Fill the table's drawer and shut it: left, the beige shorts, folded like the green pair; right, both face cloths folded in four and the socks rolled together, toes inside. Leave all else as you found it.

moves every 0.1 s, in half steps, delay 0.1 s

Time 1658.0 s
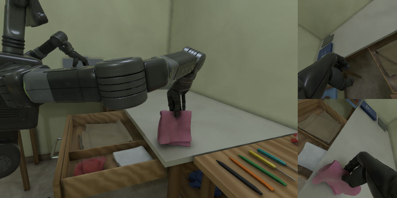C515 R525552406504598482473518595006t514529625i521551626m504550626r487548622l472549609e484511334 L394530512500600500416500445032t515476624i521430625m504430626r488430622l472428609e307513528

R468458488510498502500
R458462485512496503500
R455470484511496505500
R454478486509496504500
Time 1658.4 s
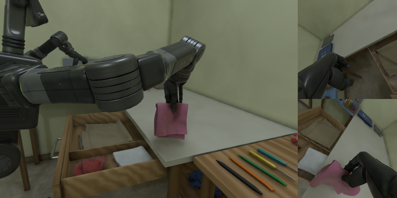C515 R519544404503599490471511595006t514529625i521551626m504550627r487548622l472549609e481510329 L394530512500600500416500446032t515476624i521430625m504430626r488430622l472428609e307513528

R455486488507498503500
R456494491505498502500
R453500492505498502500
R452502494505496502500
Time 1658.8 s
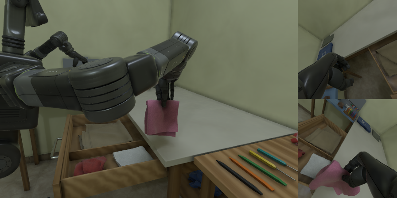C515 R510541402501600495469505595006t514530625i521551626m504550627r487548622l472549609e477512322 L394530512500600500416500446032t515476624i521430625m504430626r488430622l472428609e307513528

R451504497505496502500
R451504497505496502500
R452504498
R457504498504498502500
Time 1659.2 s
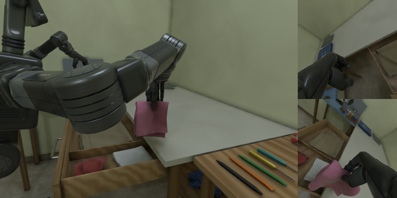C515 R500542401500600499467501594006t515530625i521551626m504550627r487548622l472549609e474515316 L394530512500600500416500446032t515476624i521430625m504430626r488430622l472428609e307513528

R464506497505496502500
R469508495505496502500
R474512495504498502500
R478516495
